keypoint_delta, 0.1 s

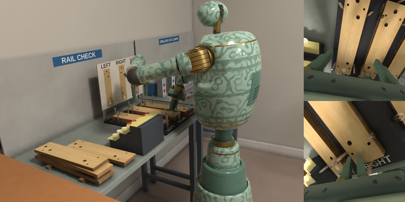R 94 546 1592, -38 90 -22, 78 44 45, 12. L -99 441 1581, 0 100 0, 54 0 84, 110. Base. Camera 623, -2 29 96, 100 6 0

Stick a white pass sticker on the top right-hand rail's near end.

R506505503502503502503502502 L500500500500500500500500500
